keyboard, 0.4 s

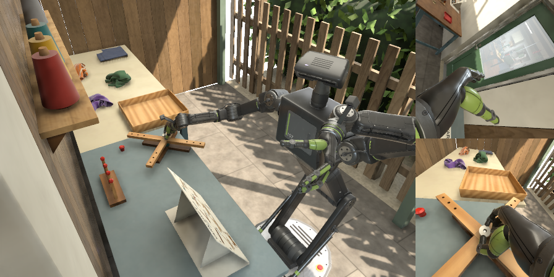R -280 1069 1438, -47 88 -7, -16 -1 99, 13, tips 17 26 106, 18 65 108, 6 44 68, -10 42 60, -22 40 54. L 198 502 556, -97 2 -26, -25 -32 91, 96, tips 15 12 123, 21 -106 124, 4 -106 125, -13 -107 122, -28 -104 102. Base. Camera 1151, -2 60 80, 100 2 0

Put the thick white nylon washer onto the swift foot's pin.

R> f8 x3
